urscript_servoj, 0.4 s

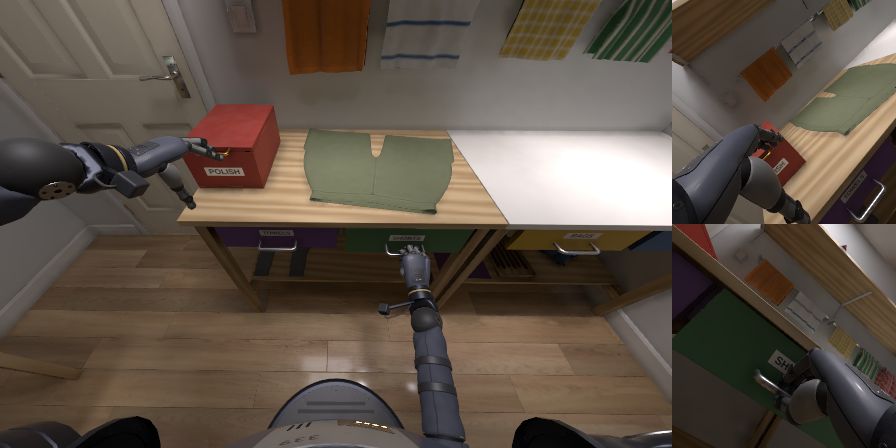R joints -13 -8 6 100 -55 9 49, 540 -210 32, 82 -1 -57, 57 0 82, 3, tips 15 36 124, 20 54 126, 3 55 126, -12 56 122, -27 51 109. L joints 104 85 -93 128 66 -43 36, 516 279 344, 39 -14 -91, -85 31 -41, 96, tips 15 12 123, 21 -106 124, 4 -106 125, -13 -107 122, -28 -104 102. Torso joints 578. Base. Head 0 48. Camera 131 0 633, 67 0 -74, 0 -100 0
servoj([-0.2329, -0.1314, 0.1115, 1.7485, -0.9605, 0.1629, 0.8500]) # right
rq_move(246) # right
set_thumb([0.015, 0.036, 0.124]) # right
set_index([0.020, 0.054, 0.126]) # right
set_middle([0.003, 0.055, 0.126]) # right
set_ring([-0.012, 0.056, 0.122]) # right
set_little([-0.027, 0.051, 0.109]) # right
servoj([1.8227, 1.4780, -1.6301, 2.2345, 1.1599, -0.7480, 0.6277]) # left
rq_move(0) # left
set_thumb([0.015, 0.012, 0.123]) # left
set_index([0.021, -0.106, 0.124]) # left
set_middle([0.004, -0.106, 0.125]) # left
set_ring([-0.013, -0.107, 0.122]) # left
set_little([-0.028, -0.104, 0.102]) # left
set_torso([0.578])
set_base([0.000, 0.000, 0.0000])
set_head([0.0020, 0.8362])

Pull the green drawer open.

servoj([-0.3861, -0.1176, 0.0870, 1.8594, -0.6991, 0.1759, 0.6191]) # right
rq_move(255) # right
set_thumb([0.019, 0.069, 0.107]) # right
set_index([0.019, 0.033, 0.116]) # right
set_middle([0.005, 0.044, 0.120]) # right
set_ring([-0.011, 0.049, 0.119]) # right
set_little([-0.027, 0.049, 0.108]) # right
servoj([1.8232, 1.4834, -1.6295, 2.2407, 1.1582, -0.7484, 0.6289]) # left
